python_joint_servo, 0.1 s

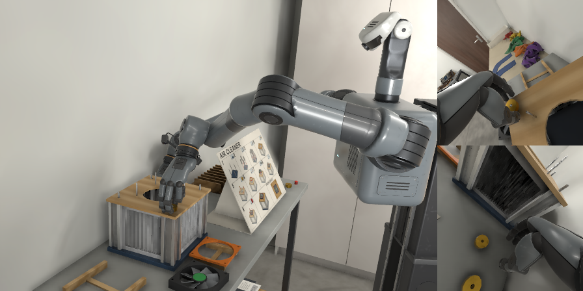R joints 65 57 -82 62 123 -43 -66, 671 -307 47, 8 -11 -99, 42 90 -7, 43, tips 17 17 124, 26 77 125, 6 77 124, -13 40 67. L joints 107 24 -110 84 93 -89 148, 608 30 197, 0 -1 -100, -31 -95 1, 35, tips 17 -21 124, 26 -72 125, 6 -72 125, -13 -40 66. Torso joints 746. Base. Camera 502 1084 697, -1 -96 -29, -100 0 6
right.servo_j([1.136, 0.986, -1.439, 1.090, 2.139, -0.755, -1.159])
right.gripper.move(0.043)
right.move_thumb(0.017, 0.017, 0.124)
right.move_index(0.026, 0.077, 0.125)
right.move_middle(0.006, 0.077, 0.124)
right.move_ring(-0.013, 0.040, 0.067)
left.servo_j([1.867, 0.412, -1.915, 1.461, 1.629, -1.551, 2.579])
left.gripper.move(0.035)
left.move_thumb(0.017, -0.021, 0.124)
left.move_index(0.026, -0.072, 0.125)
left.move_middle(0.006, -0.072, 0.125)
left.move_ring(-0.013, -0.040, 0.066)
torso.move(0.746)
base.move(0.000, 0.000, 0.000)

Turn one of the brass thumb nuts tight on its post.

right.servo_j([1.136, 0.985, -1.438, 1.088, 2.139, -0.755, -1.160])
right.gripper.move(0.044)
right.move_index(0.027, 0.077, 0.125)
right.move_ring(-0.013, 0.041, 0.067)
left.servo_j([1.788, 0.265, -1.849, 1.120, 1.822, -1.755, 2.803])
left.gripper.move(0.034)
